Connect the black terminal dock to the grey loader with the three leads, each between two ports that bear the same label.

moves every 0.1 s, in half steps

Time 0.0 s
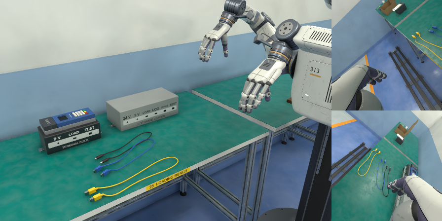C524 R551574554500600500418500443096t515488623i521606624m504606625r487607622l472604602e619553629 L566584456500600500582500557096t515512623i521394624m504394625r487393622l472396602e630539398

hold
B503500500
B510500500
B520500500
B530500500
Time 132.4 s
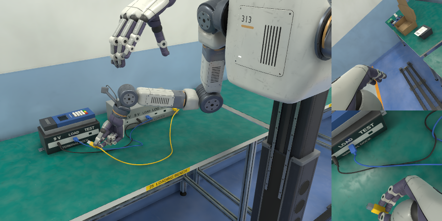C524 R432639486439552440508579561005t514535624i524556626m507554626r490543556l478542551e540605516 L485532400500600500582500557096t515512623i521394624m504394625r487393622l472396602e549487342

R495506548468526501500e517490528
R495508548468526501500
R497510544468524501500e520496503
R499514540468524503500e518492517
R499516538468526503500e519492519
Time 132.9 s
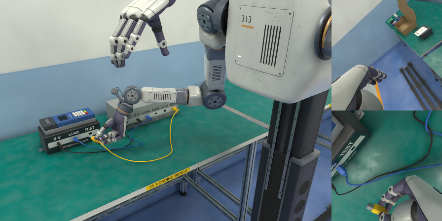C524 R430641498424532444518594530005t514535624i524556626m507554626r490543556l478542551e544603521 L485532400500600500582500557096t515512623i521394624m504394625r487393622l472396602e549487342

R501518540468526501500
R501518540468526501500
R501518536470524501500
R499516532472522503500
R499514528476518503500
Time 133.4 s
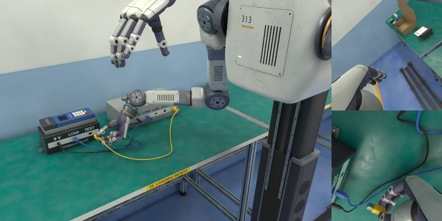C524 R430645508413517455520598499005t514535624i524556626m507554626r490543556l478542551e548604519 L485532400500600500582500557096t515512623i521394624m504394625r487393622l472396602e549487342

R501510520482514500500
R500506512490508500500
R500502504496504500500
hold
hold
R500500500
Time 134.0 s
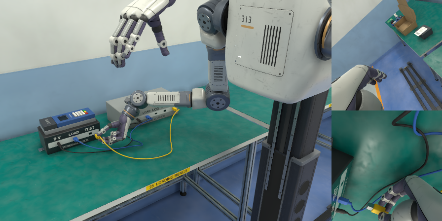C524 R430646511410514458519598492005t514535624i524556626m507554626r490543556l478542551e549604518 L485532400500600500582500557096t515512623i521394624m504394625r487393622l472396602e549487342

R498502502
R490506514498498498500
R483510528498498494500
R473518543498496492500
R467522549498496492500
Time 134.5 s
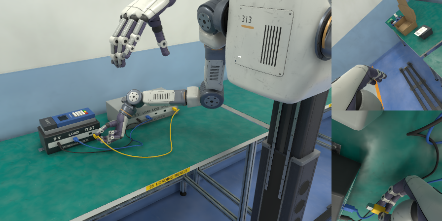C524 R426649517412517456523597491005t514535624i524556626m507554626r490543556l478542551e543603522 L485532400500600500582500557096t515512623i521394624m504394625r487393622l472396602e549487342

R469522545498496494500
R477518533
R485512520500500498500
R490506514500500498500
R494502508
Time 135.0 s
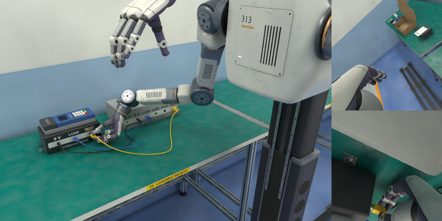C524 R421653524413519454526596490005t514535624i524556626m507554626r490543556l478542551e535602525 L485532400500600500582500557096t515512623i521394624m504394625r487393622l472396602e549487342

R496500506
R496500506
R496500506
R496500504
R496500504
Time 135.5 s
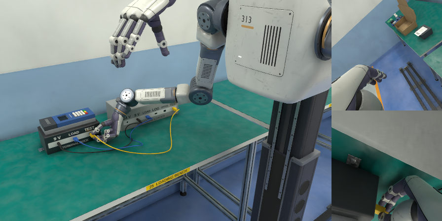C524 R420652525413519454526596490005t514535624i524556626m507554626r490543556l478542551e533601526 L485532400500600500582500557096t515512623i521394624m504394625r487393622l472396602e549487342

R496500506
R494500508
R494500508
hold
hold
R496500508504502504500t505534485i496483493m498483491l500500501
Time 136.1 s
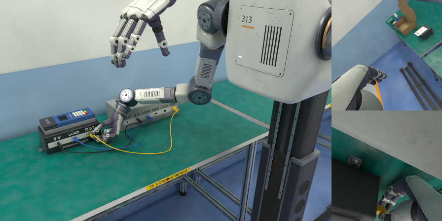C524 R420653525413519454526596490005t514535624i524556626m507554626r490543556l478542551e532601526 L485532400500600500582500557096t515512623i521394624m504394625r487393622l472396602e549487342

R494502510506502506500t507542476i495478489m497479487
R492502512504502506500t508543476m498478487
R492500510502500504500t508543475i495477488l501500500
R492498514
R490498516
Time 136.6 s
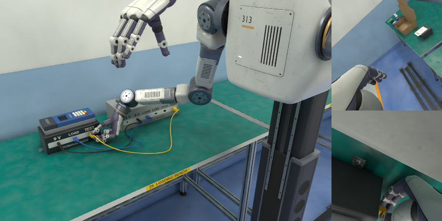C524 R419653526413517454523597492004t512536624i523556626m506555626r490543556l478542551e532601526 L485532400500600500582500557096t515512623i521394624m504394625r487393622l472396602e549487342

R486496518500502502500
R485494520
R485494522
R486494518
R486494518
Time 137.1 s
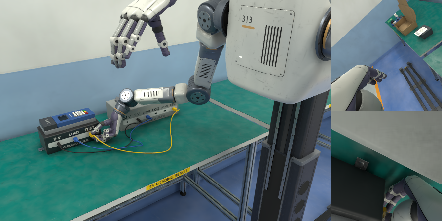C524 R418653528413517454523597492004t512537624i523556626m505555626r490543556l478542551e531601527 L485532400500600500582500557096t515512623i521394624m504394625r487393622l472396602e549487342

hold
hold
R488494514
R492494510
R494496506
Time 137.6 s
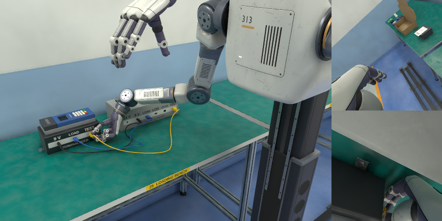C524 R418653528413517454523597492004t512537624i523556626m505555626r490543556l478542551e531601527 L485532400500600500582500557096t515512623i521394624m504394625r487393622l472396602e549487342

R498498502
R500498498
R502498496
R504498496
hold
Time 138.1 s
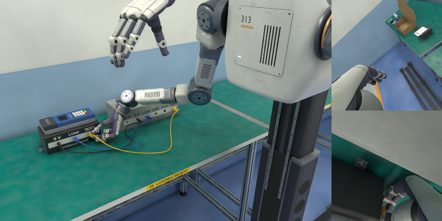C524 R419653527412517455522597492004t513536624i523556626m506555626r490543556l478542551e532601526 L485532400500600500583500556096t515512623i521394624m504394625r487393622l472396602e549487342

hold
Rt508542477i495476489
R502500496t506532485i497483493m499485491r500499502l500499501
Rt503510496i499497498m500499497r500499504l501499503
R502500498t502494500i499508499m500509499r500497507l501498507
Rt501492500i500508499m500510500r500498507l501498506
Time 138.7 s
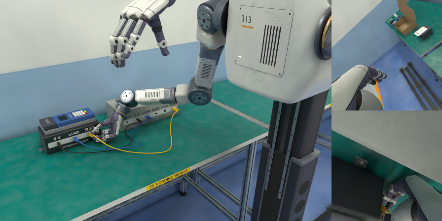C524 R419653527412516455522597492011t515534624i524561625m506560624r490541562l479540556e532601526 L485532400500600500582500557096t515512623i521394624m504394625r487393622l472396602e549487342

Rt501491500i500508499m500510500r500499505
Rt500495500i500503500m500506500r500500502l500499502
Rt500499501m500505501r500500502
Rl500500501
R506504502t500501500m500505501
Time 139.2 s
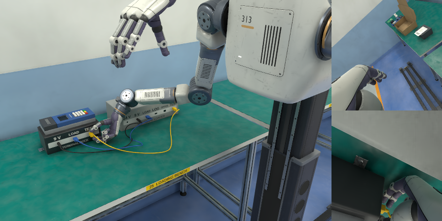C524 R418652527412516455522597492022t515528625i524565625m506564625r490540566l479539559e532601526 L485532400500600500582500557096t515512623i521394624m504394625r487393622l472396602e549487342

R508504504m500505501
R516502508
R522498509
R526488511504500496500
R524474511506500490500
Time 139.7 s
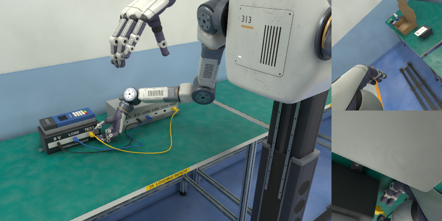C524 R423651529412519456524597494023t515529624i524565625m506568626r490540566l479539559e536601527 L485532400500600500583500557096t515512623i521394624m504394625r487393622l472396602e549487342

R518456508509500480500m500499500
R514442504513498474500t500493500i500507500m500504499e499474546
R514436500517494474500t500481500i500519500m500516499e493470552
R518434500519490475500m500516500
R526438497519482481500
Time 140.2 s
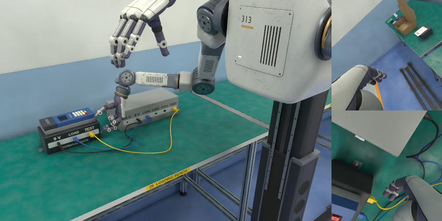C524 R428637529421543456544590508056t515512624i524582625m506583625r490540566l479539559e537595538 L485532400500600500582500557096t515512623i521394624m504394625r487393622l472396602e549487342

R532442497520476489500
R538444495522470495500
R540446495524468497500
R540448495522466497500
R538446497522466495500
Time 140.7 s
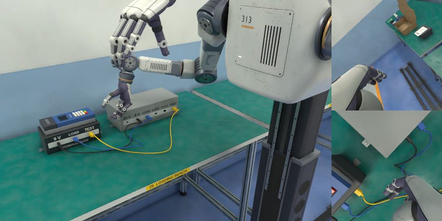C524 R439623528436556447542583538060t515510624i524584625m506584625r490540566l479539559e540587548 L485532400500600500582500557096t515512623i521394624m504394625r487393622l472396602e549487342

R538446495522466495500
R538446495522466497500e509456540
R540448495522468497500
R540448495522468497500
R536450493520470497500
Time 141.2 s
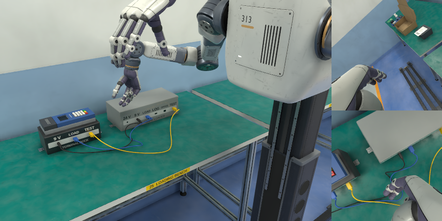C524 R448611527453568444530573562060t515510624i524584625m506584625r490540566l479539559e542576558 L485532400500600500582500557096t515512623i521394624m504394625r487393622l472396602e549487342

R532456493518472498500
R524468495514478498500
R516478498510486498500
R508488498
R504496500502498500500
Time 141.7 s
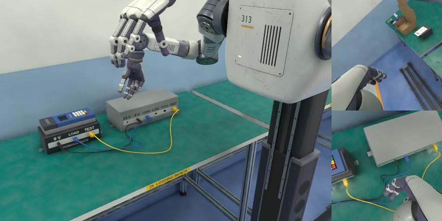C524 R455603526463575445521564574060t515510624i524584625m506584625r490540566l479539559e542571561 L485532400500600500582500557096t515512623i521394624m504394625r487393622l472396602e549487342

R500500500
hold
hold
hold
hold
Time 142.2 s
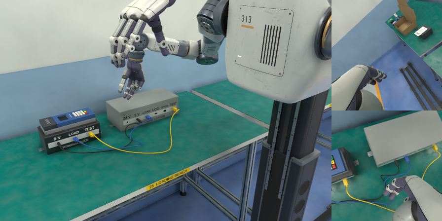C524 R455604526463575445520564574060t515510624i524584625m506584625r490540566l479539559e542571562 L485532400500600500582500557096t515512623i521394624m504394625r487393622l472396602e549487342

hold
hold
hold
hold
hold
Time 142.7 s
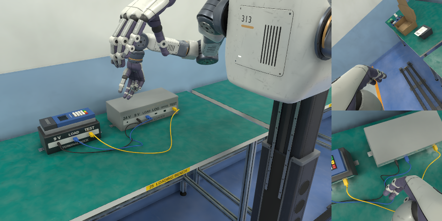C524 R455604526463575445520564574060t515510624i524584625m506584625r490540566l479539559e542571562 L485532400500600500582500557096t515512623i521394624m504394625r487393622l472396602e549487342

done
